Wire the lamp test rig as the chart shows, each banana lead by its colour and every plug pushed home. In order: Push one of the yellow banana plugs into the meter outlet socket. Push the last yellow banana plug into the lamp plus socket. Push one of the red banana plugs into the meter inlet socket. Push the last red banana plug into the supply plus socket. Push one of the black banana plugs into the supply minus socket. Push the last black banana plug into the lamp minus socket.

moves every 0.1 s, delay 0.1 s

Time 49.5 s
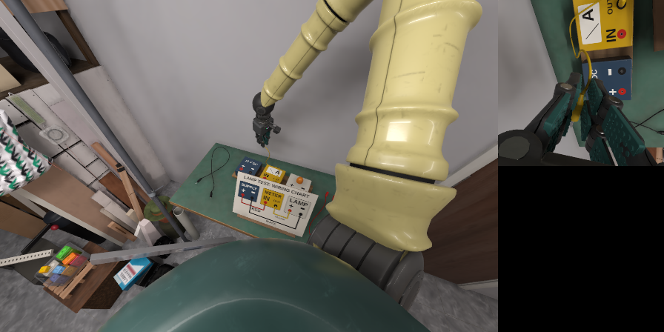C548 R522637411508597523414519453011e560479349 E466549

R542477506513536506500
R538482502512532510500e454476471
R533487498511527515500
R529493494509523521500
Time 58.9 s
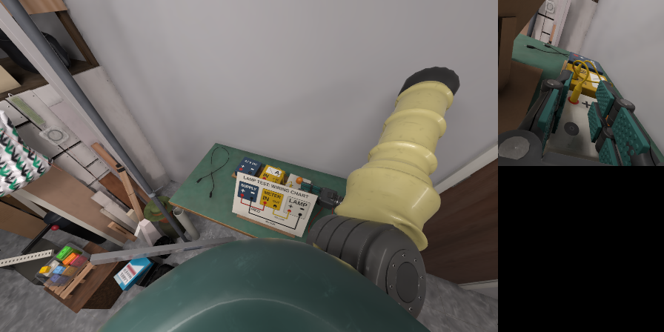C549 R570676361416519551549486586031e614547368 E466549

R523485489506493469500e447457518
R522489494506490467504
R520494500505488468500
R519499505504486468506
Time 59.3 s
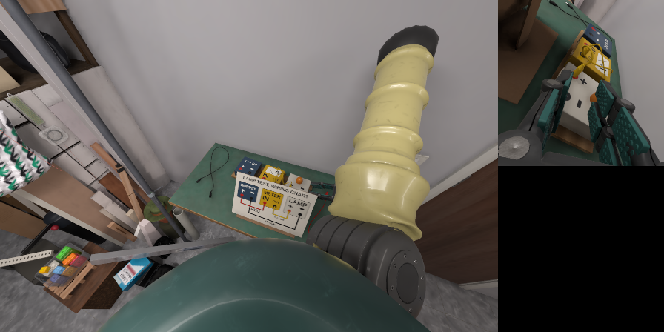C549 R580670358427552544526461588034e589530376 E466549

R519503508503484468500
R520506511502482469500
R520507512501481470500
R519507511499479471504
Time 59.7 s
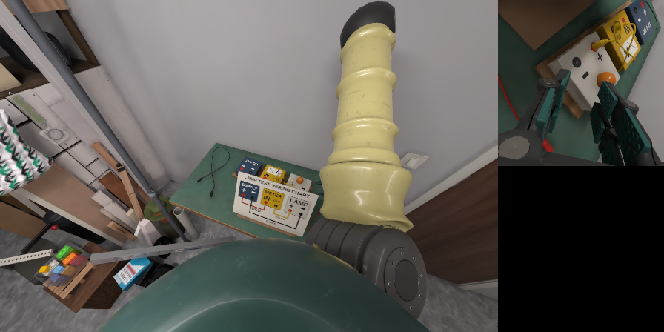C548 R589671361445576533490454588037e570525381 E466549

R517507509497478472500
R517509508496478473500
R517514507495479476500
R516520506494481479500
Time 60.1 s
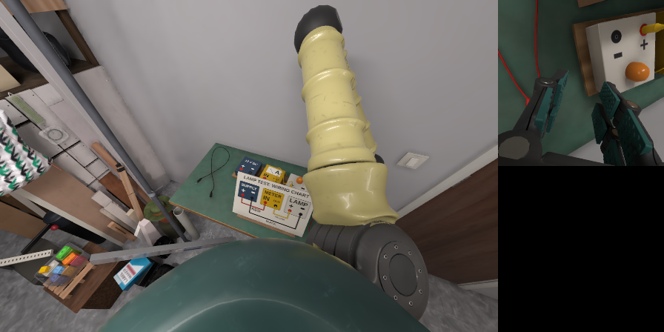C548 R599675366475596515441473576042e536531386 E466549

R515523505494484483500
R511522503495487488503
R507518501496492492500
R504513498497495494500
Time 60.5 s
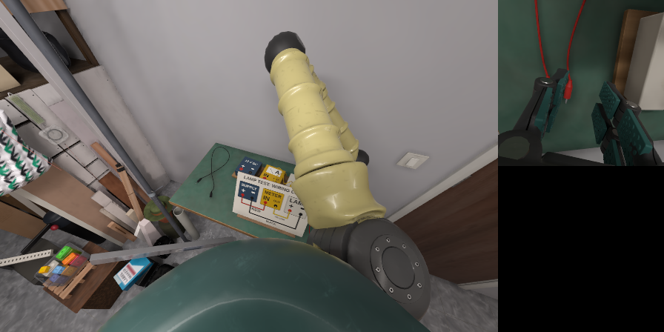C549 R604685367494600504422493562045e523544388 E466549

R502507498
hold
R500500500
hold
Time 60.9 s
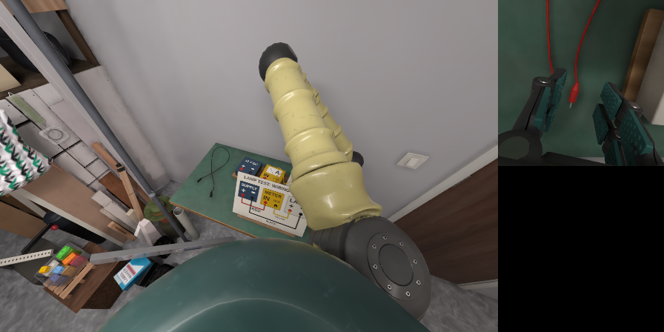C548 R605687367498600501420497560044e521546389 E466549

hold
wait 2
R501505500500500500494
R502512501500500500486
R502518501
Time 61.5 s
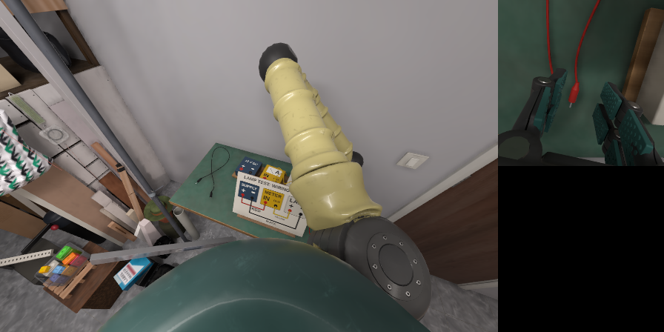C548 R605688367498600501420497560044e522547389 E466549

R503523501500500500494
R502523501
R501520500
R500514500
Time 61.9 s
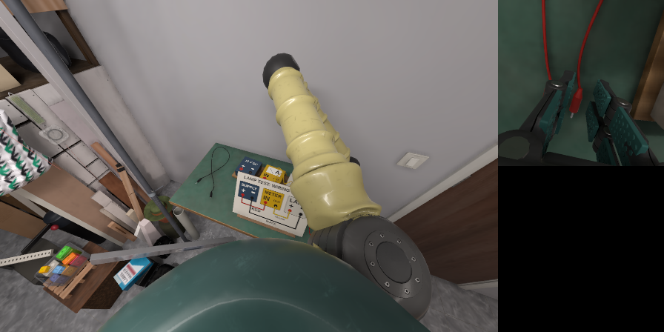C549 R606697368498600501420497560026e525554391 E466549

R500508499
R499503499
hold
R499501499501500500474
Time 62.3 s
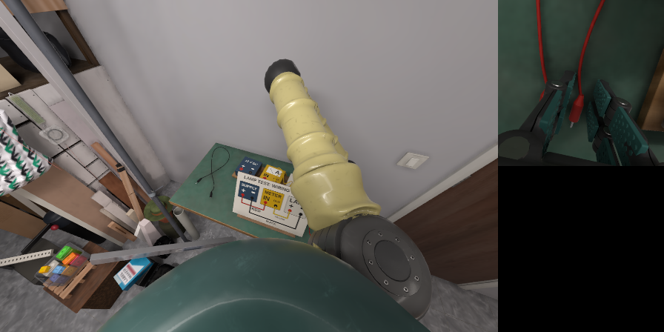C548 R607702368498600501420498560026e527558392 E466549

hold
hold
R499501500
hold
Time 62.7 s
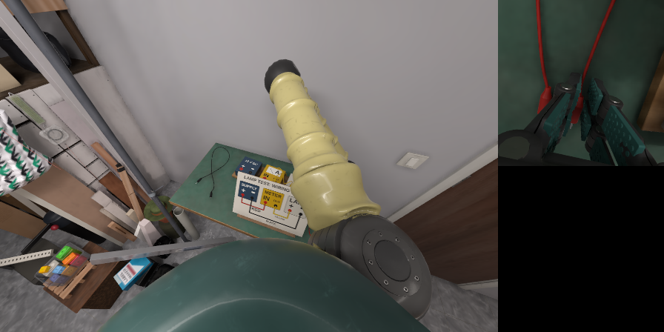C548 R607702368498600502420497560011e527558392 E466549

hold
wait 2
R499493500
R499484500501499500500e496489497
R497470501504496500500e489480495
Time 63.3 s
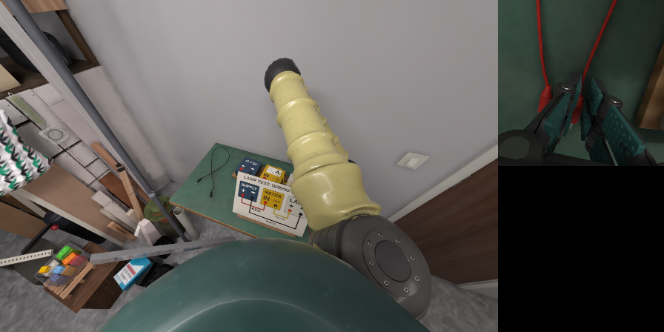C549 R606700368498600502420497560011e526557392 E466549

R495458502507492499500
R491447504512486497500
R487442506516481496500e472465486
R483440509518477493500e462471483
